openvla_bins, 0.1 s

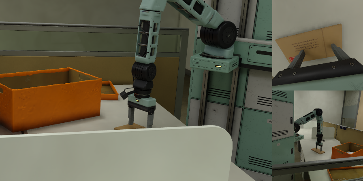R 15 139 1683, -7 97 25, -71 -22 67, 90. Camera 596, 7 -97 -25

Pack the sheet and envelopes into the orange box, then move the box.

128 130 129 128 128 128 210
